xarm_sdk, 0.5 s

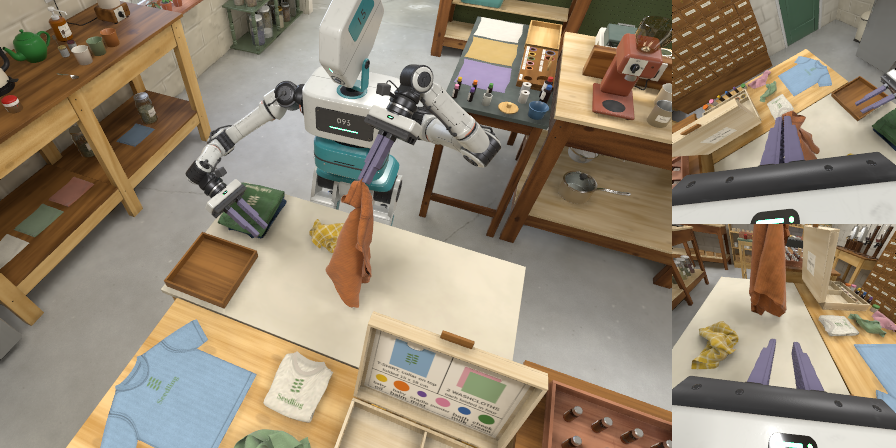R 534 -147 990, 22 85 -47, 97 -25 0, 30. L 520 181 1303, 68 -23 -69, -43 -90 -12, 3. Base. Camera 1251 363 2018, -61 -21 -76, -33 94 0
right.set_servo_cartesian([534.4, -147.2, 989.9, 179.7, -62.0, 75.6])
right.set_gripper_position(196)
left.set_servo_cartesian([519.8, 180.9, 1303.2, -170.2, -45.3, -32.3])
left.set_gripper_position(19)
base.move(0.0, 0.0, 0.0)

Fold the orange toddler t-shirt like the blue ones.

right.set_servo_cartesian([534.4, -147.2, 989.7, 179.9, -62.0, 75.5])
left.set_servo_cartesian([520.0, 154.6, 1272.1, -170.2, -45.4, -32.4])
left.set_gripper_position(30)
base.move(0.1, 0.0, 0.0)
